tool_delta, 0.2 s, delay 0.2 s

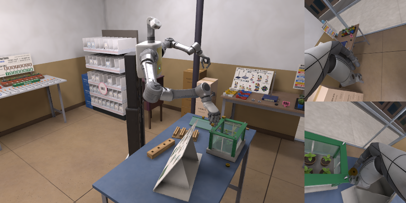R 378 630 1170, -1 100 0, 40 0 -92, 10, tips 16 32 134, 17 68 135, 7 49 68, -11 47 60. L 542 466 2110, 0 100 0, -100 0 2, 18, tips 16 -34 134, 26 -68 135, 7 -68 135, -11 -44 71. Base. Camera 851, -1 37 93, 100 2 0

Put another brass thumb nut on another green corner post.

R499499508500501500490t502514496i502486496m500500500r500499500 L500500500500500500501t500500500m500500500r500500500 B500500500
